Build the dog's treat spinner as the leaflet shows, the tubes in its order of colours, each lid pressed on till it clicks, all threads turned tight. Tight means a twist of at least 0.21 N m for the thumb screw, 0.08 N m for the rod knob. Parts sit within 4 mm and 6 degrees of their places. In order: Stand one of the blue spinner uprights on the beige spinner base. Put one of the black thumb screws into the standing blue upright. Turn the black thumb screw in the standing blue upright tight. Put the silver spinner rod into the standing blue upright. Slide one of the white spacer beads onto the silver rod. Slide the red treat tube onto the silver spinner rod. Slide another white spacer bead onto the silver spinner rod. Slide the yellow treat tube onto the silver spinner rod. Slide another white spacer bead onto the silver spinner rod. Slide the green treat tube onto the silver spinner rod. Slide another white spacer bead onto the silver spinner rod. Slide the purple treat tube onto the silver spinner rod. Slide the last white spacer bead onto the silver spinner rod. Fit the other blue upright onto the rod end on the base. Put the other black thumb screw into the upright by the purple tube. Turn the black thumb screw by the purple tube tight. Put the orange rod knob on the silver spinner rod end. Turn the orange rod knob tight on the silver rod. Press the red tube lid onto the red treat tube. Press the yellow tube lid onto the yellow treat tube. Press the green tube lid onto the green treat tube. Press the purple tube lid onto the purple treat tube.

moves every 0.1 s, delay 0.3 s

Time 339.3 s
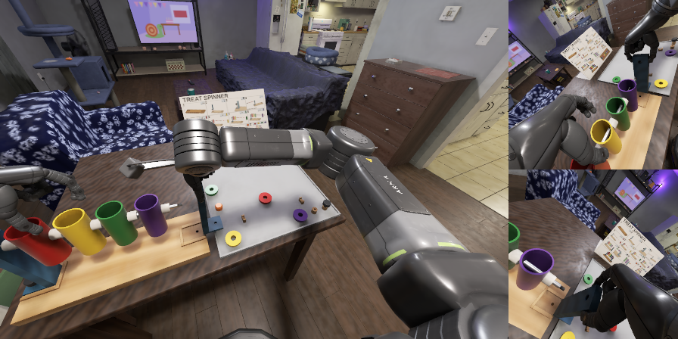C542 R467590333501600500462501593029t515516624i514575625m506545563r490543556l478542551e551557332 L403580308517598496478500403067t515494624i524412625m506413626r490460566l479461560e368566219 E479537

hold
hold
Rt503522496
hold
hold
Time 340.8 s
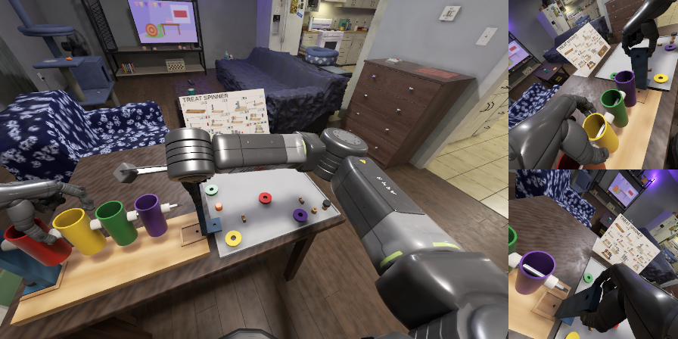C542 R466592332500600501469499595029t515516624i515575626m506545563r490543556l478542551e548559332 L403590308517598496477500403067t515494624i524412625m506413626r490460566l479461560e368568216 E479537

Lt500492500i500509500m500508500
Lt500488500i500513500m500512500
Lt500488500i500512500m500512499
Lt500491500i500505500m500506499
Lt500498500i499501500m500502499
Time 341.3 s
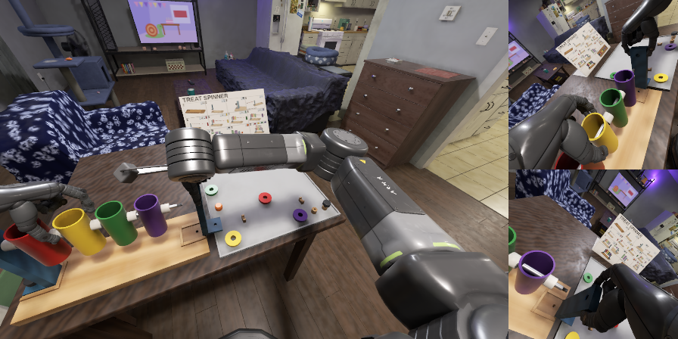C542 R466592332500600501468499595029t515516624i515575626m506545563r490543556l478542551e548559332 L403590308517598496477500403056t515490624i524418625m506418626r490460566l479461560e368569216 E479537

Lt500489498i499505499m500505498r500500498l500500498
Lt501480496i499509498m500509497r500500497l500500497
L501498499500500499500t501479496i499510498m500510497l501500497
Rt501522496 L500495499501500498500t501478495i499512498m500512497r500500497l501499497
L500492499502500496500r500500497
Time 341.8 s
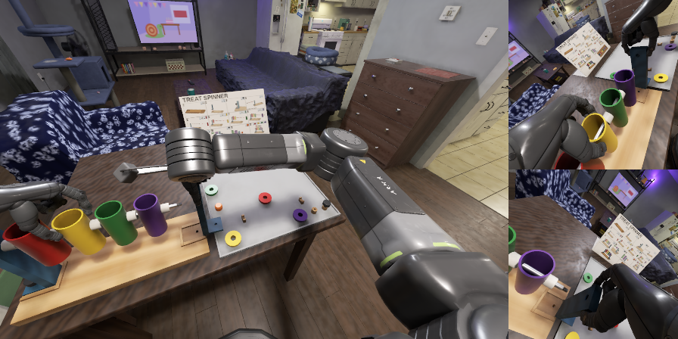C542 R466592332500600501468499595029t515516624i515575626m506545563r490543556l478542551e548559332 L403590308517598496477500403046t515485624i524424625m506424625r490460565l479461559e368569216 E479537

L500491498503500495500l500500498
L500490498503500495500t502478496r500500497l500500498
L500492498
Lr500499497l500499498
L501495500500500499500
